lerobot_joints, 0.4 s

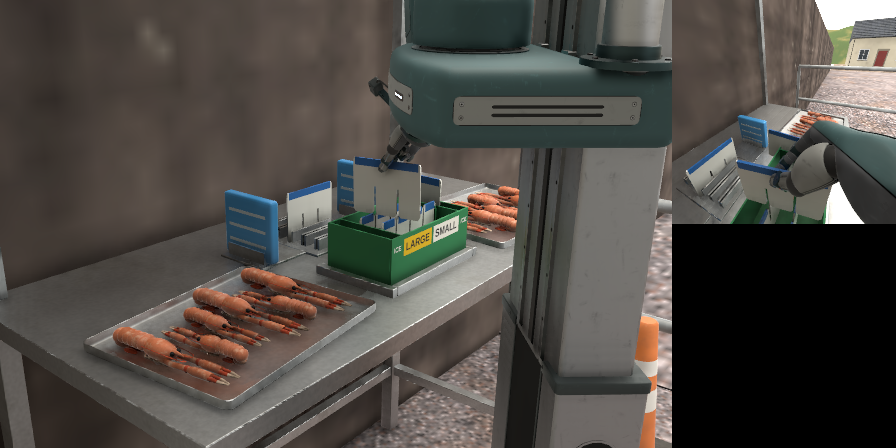R joints 87 58 144 -74 54, 116 -387 206, 51 -39 -77, -61 -79 0, 0, tips 15 39 125, 17 53 126, 7 44 67. Torso joints 916. Base. Camera 247 893 522, -3 -95 -32, -100 3 0
{"j1.pos": 87.1, "j2.pos": 58.0, "j3.pos": 144.1, "j4.pos": -74.4, "j5.pos": 54.4, "grip.pos": 0, "thumb_x.pos": 14.7, "thumb_y.pos": 39.4, "thumb_z.pos": 124.8, "index_x.pos": 16.5, "index_y.pos": 53.3, "index_z.pos": 125.6, "middle_x.pos": 6.7, "middle_y.pos": 43.9, "middle_z.pos": 67.3, "t1.pos": 916.4, "forward.pos": 0.0, "left.pos": 0.0, "turn_left.pos": 0.0}

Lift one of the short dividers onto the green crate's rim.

{"j1.pos": 87.5, "j2.pos": 51.2, "j3.pos": 137.1, "j4.pos": -60.8, "j5.pos": 54.2, "grip.pos": 0, "thumb_x.pos": 15.6, "thumb_y.pos": 44.3, "thumb_z.pos": 123.4, "index_x.pos": 17.3, "index_y.pos": 48.0, "index_z.pos": 123.8, "middle_x.pos": 6.6, "middle_y.pos": 43.9, "middle_z.pos": 67.0, "t1.pos": 916.3, "forward.pos": 0.0, "left.pos": 0.0, "turn_left.pos": 0.0}
